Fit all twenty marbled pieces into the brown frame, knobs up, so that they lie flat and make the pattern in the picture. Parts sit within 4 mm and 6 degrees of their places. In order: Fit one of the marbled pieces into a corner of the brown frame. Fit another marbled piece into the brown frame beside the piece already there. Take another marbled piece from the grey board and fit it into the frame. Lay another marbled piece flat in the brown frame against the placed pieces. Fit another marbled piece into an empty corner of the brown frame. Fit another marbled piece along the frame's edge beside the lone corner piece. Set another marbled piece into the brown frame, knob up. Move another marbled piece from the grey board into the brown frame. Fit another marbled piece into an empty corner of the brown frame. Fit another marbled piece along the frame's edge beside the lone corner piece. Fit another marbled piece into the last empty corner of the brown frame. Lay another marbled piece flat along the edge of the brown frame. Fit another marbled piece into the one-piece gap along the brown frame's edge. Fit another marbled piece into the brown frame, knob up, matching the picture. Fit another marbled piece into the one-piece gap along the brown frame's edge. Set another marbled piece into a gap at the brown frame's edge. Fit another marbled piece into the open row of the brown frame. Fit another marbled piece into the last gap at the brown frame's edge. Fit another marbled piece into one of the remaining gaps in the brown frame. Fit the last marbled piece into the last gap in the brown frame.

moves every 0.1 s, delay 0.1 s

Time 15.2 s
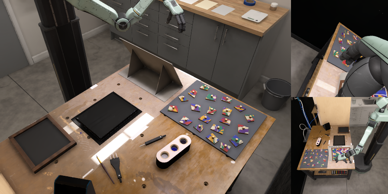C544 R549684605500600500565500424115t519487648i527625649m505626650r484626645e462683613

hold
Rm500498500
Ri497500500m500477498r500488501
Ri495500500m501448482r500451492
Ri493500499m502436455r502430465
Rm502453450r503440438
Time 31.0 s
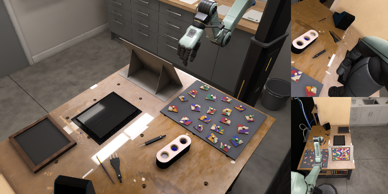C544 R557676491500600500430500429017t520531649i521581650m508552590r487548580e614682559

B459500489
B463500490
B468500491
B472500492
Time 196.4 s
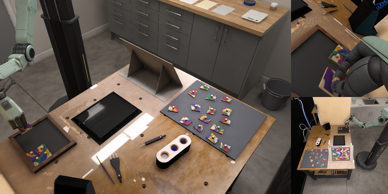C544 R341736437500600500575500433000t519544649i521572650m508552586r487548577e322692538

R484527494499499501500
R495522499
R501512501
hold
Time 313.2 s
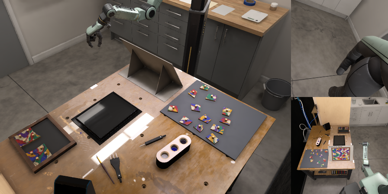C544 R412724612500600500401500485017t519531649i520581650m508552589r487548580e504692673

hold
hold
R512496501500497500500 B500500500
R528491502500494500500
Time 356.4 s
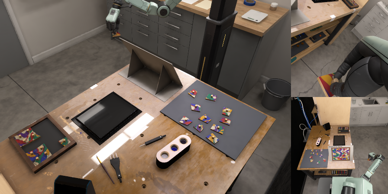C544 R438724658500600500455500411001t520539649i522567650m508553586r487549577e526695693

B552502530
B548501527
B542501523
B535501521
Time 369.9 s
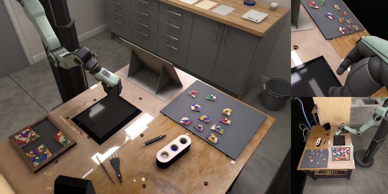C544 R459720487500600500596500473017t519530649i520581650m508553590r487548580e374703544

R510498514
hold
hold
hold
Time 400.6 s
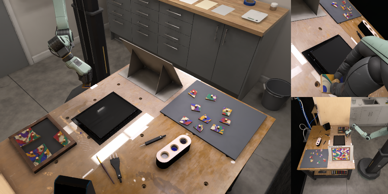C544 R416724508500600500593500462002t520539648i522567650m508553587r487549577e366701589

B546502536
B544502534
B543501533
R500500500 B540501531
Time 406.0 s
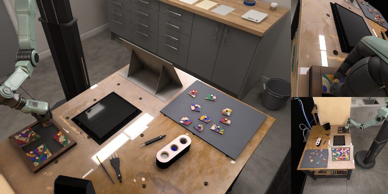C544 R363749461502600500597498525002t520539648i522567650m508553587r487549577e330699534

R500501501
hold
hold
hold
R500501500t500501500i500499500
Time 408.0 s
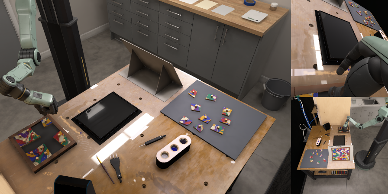C544 R381730457502600500599498517017t520531649i520582650m508553589r487549579e340694529

R561485497499508500500
R562487499499508500500
R562489502500508499500
R562490505500508499500
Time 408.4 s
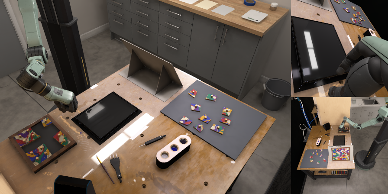C544 R409723456501600500600499504017t520531649i520582650m508553589r487549579e353689528

R562491508499508499500
R562491511499508499500
R561492514499508500500
R561493516499508500500
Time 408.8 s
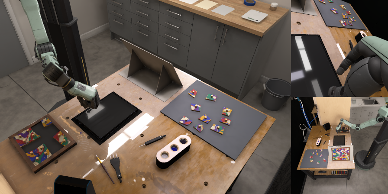C544 R437719460501600501600500492017t520531649i520582650m508553589r487549579e368685530

R560494519499507499500
R559494521499507499500
R559494524499508500500
R558494526499508500500
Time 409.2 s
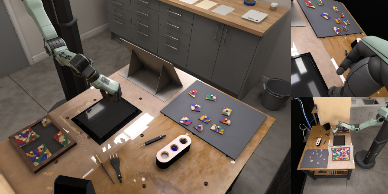C544 R464716469500600500598500481017t520531649i520582650m508553589r487549579e382679535

R556495528499507499500
R555495531499507499500
R554496533500507500500
R551496533500506500500
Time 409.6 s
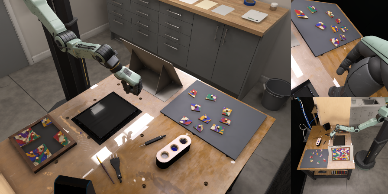C544 R489713482500600500595500470017t520531649i520582650m508553589r487549579e396671542

R541497528499505499500
R528498521499504499500
R514499510
hold
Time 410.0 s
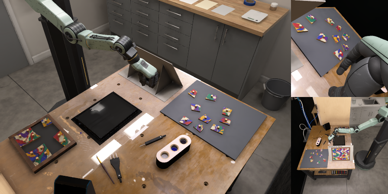C544 R505712493500600501593501463017t520531649i520582650m508553589r487549579e405664547

hold
hold
hold
hold
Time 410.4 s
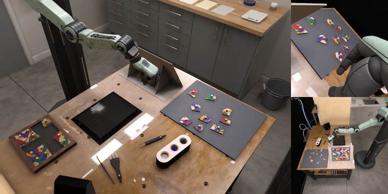C544 R505712493500600500593500463017t520531649i520582650m508553589r487549579e404664547

B499500499
B495500495
B489500491
B483500487
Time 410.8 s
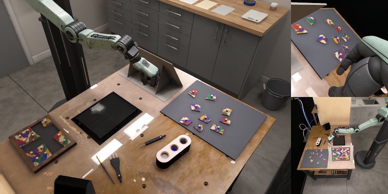C544 R505712492500600500593500462017t520531649i520582650m508553589r487549579e404664548

B478500483
B472501478
B467501474
R499500500 B463501472
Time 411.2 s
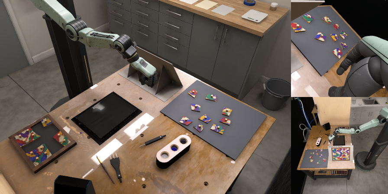C544 R501712492500600500590500457017t520531649i520582650m508553589r487549579e404664555

B458501468
B453502464
R500499501 B450502461
B447502459
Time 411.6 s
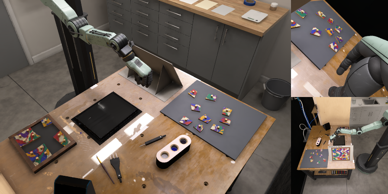C544 R494712493500600500585500447017t520531649i520582650m508553589r487549579e405665566

B444502457
R500500499 B441503454
B439503453
B438503453
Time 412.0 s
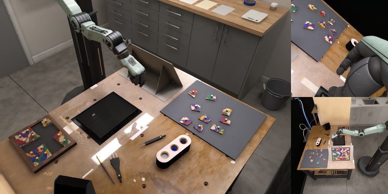C544 R486712495500600500577500436017t520531649i520582650m508553589r487549579e408664581

B437503452
B437503451
B437503451
B437503451
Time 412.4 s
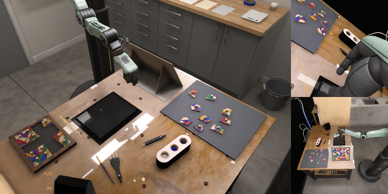C544 R478712500500600500566500425017t520531649i520582650m508553589r487549579e413664596

B438503453
B439503454
B442503455
B445503458
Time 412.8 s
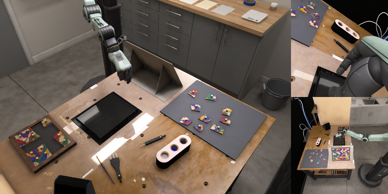C544 R470712505500600500554500416017t520531649i520582650m508553589r487549579e421664609

B448502461
B451502464
B455502465
R500500500 B459502468
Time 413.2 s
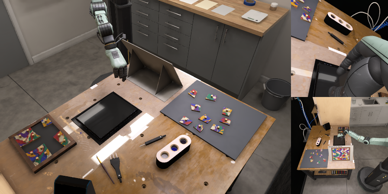C544 R465712510500600500543500410017t520531649i520582650m508553589r487549579e428664619

B464501473
B469501477
B474501480
R499500500 B479501485
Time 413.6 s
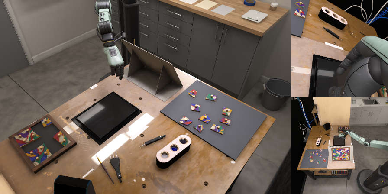C544 R461712513500600500535500406017t520531649i520582650m508553589r487549579e434664625

R501500500 B485501489
B491501493
B496501496
B497501496
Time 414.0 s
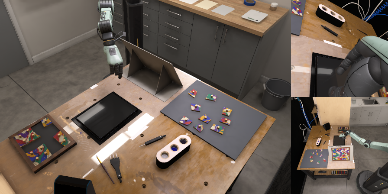C544 R462712515500600500533500405017t520531649i520582650m508553589r487549579e437664627

B493501491
B488501485
B482501482
B477501480
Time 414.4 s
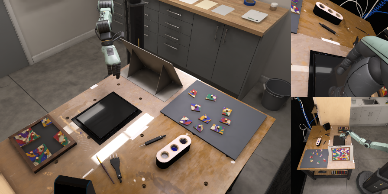C544 R457712515500600500529500404017t520531649i520582650m508553589r487549579e437664629

R500500501 B472501477
B467501472
B462501467
R500499500 B458502462
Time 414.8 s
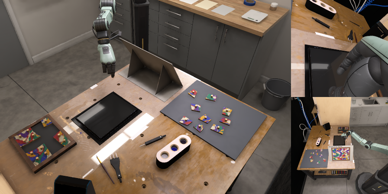C544 R450712519500600500520500402017t520531649i520582650m508553589r487549579e441665634

B454502457
B451502454
B448502451
R500500500 B444502447
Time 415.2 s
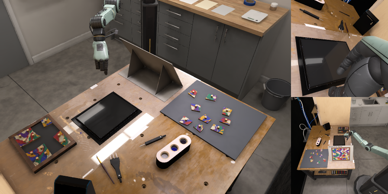C544 R440712526500600500505500400017t520531649i520582650m508553589r487549579e448664642

B441503444
B440503441
R500500501 B439503440
B437503438
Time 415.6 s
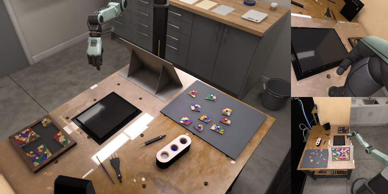C544 R430712537500600500487500401017t520531649i520582650m508553589r487549579e459665649

B436503437
B436504436
B437504436
B438504438
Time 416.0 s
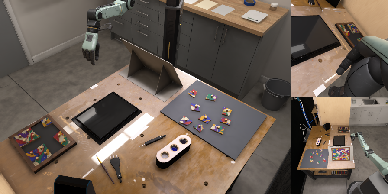C544 R420712551500600500467500406017t520531649i520582650m508553589r487549579e472665655

B438504439
B440503441
B443503444
B445503445
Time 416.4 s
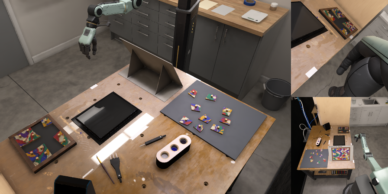C544 R415712566500600500450500414017t520531649i520582650m508553589r487549579e484665658

B447503448
B451503452
B455502456
B459502461
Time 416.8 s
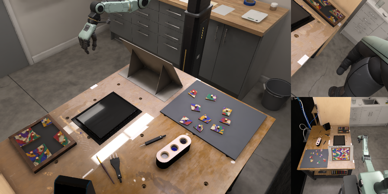C544 R411712580500600500436500423017t520531649i520582650m508553589r487549579e495665658

R500500499 B463502464
B467501469
B472501476
B477501480
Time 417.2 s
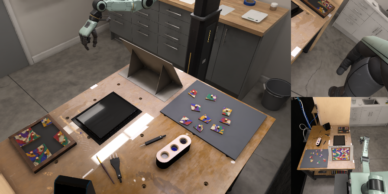C544 R410712588500600500428500431017t520531649i520582650m508553589r487549579e502665657

B483501485
R500500499 B488500490
B493500493
hold
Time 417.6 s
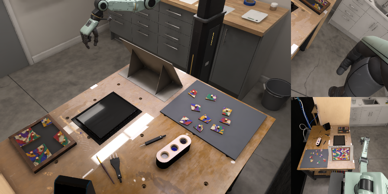C544 R411712590500600500425500434017t520531649i520582650m508553589r487549579e505664656

R500500501
hold
hold
hold
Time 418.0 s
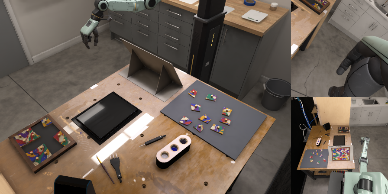C544 R411712591500600500425500434017t520531649i520582650m508553589r487549579e505665656

hold
hold
B498500501
B492500504
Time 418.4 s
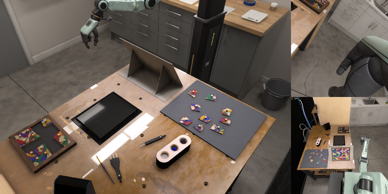C544 R411712592500600500425500434017t520531649i520582650m508553589r487549579e505664656

B482500508
B471500513
B461499519
B453499522
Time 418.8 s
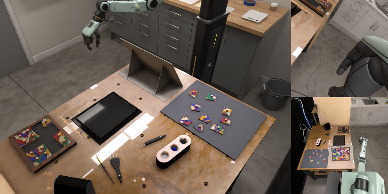C544 R419712581500600499426500433017t520531649i520582650m508553589r487549579e514664645

B448499522
R501499500 B445498523
B444498524
B446498521
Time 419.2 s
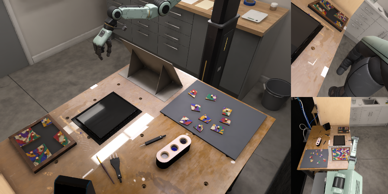C544 R443712551500600500431500428017t520531649i520582650m508553589r487549579e534665621

B449498519
R499500502 B455499516
B462499513
B472499511
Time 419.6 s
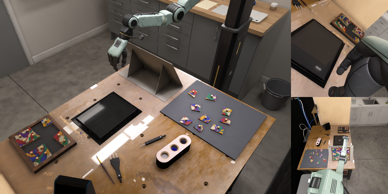C544 R466712527500600500435500424017t520531649i520582650m508553589r487549579e552665603

R499500501 B482499506
hold
hold
hold
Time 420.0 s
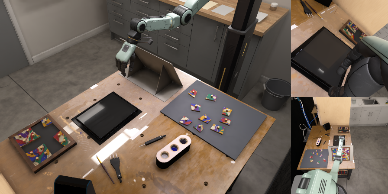C544 R474712520500600500436500423017t520531649i520582650m508553589r487549579e556665599

hold
hold
hold
hold
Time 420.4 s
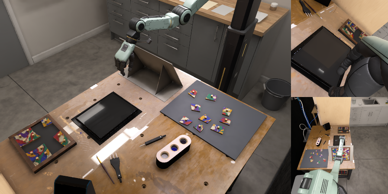C544 R473712520500600500436500423017t520531649i520582650m508553589r487549579e556665600

hold
R510500491 B500500500
R523500480
R537500469
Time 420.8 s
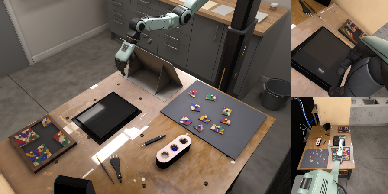C544 R476712518500600500436500423017t520531649i520582650m508553589r487549579e558666598

R546500463
R550500462500501500500
R551500463
R553500465
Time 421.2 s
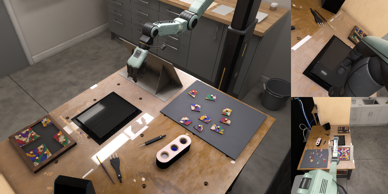C544 R496712501500600500435500424017t520531649i520582650m508553589r487549579e570671590

R554500467
R556502469
R556503471
R557505474500501500500
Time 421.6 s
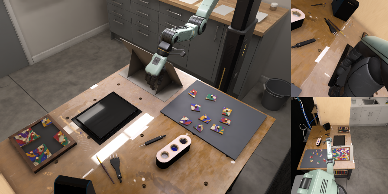C544 R521713487500600499435500424017t520531649i520582650m508553589r487549579e583676583

R557507475
R558510477
R558512480
R558515482
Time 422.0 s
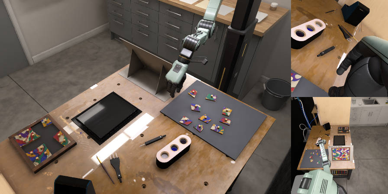C544 R546716476500600500434499425017t520531649i520582650m508553589r487549579e597679579

R558519484
R556526487501501500500
R552530489
R542534492
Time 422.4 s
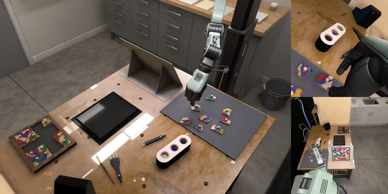C544 R572726469499600500434500425017t520531649i520582650m508553589r487549579e610682577

R530537496
R516534499499500499500
R506526499
R501513500
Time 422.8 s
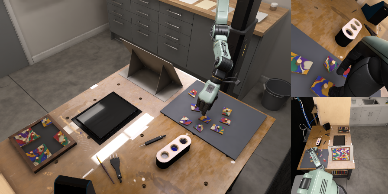C544 R583742467500600500434500425017t520531649i520582650m508553589r487549579e615684578

R500503500
hold
hold
R500505500t500501500i500497500
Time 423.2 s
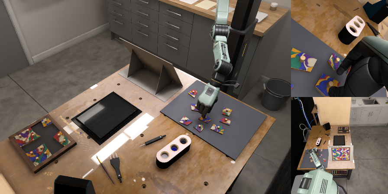C544 R584744467500600500434500425017t520531649i520582650m508553589r487549579e615684578

R500511500t500505500i501494500
R500513500i501494500
R500511500t500504500i501494500
R500507500t500504500i501494500
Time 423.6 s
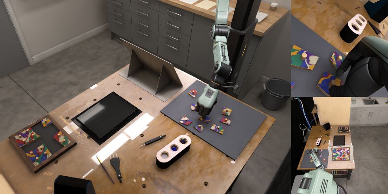C544 R583748467500600500434500425010t520535649i521576650m508553589r487549579e614683577

R500504500i500494500
Rt499504500i500494500
Rt499504500i500494500
R501500500t500504500i501494500
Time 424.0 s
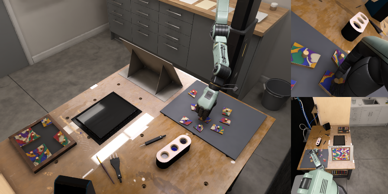C544 R583750467500600500434500425003t519539649i521569651m508553589r487549579e614683577

Rt500501500i500496500
Rt501501499i501497498m500500499r500500499
R500499501m500500498r500500498
R500495501m500500497
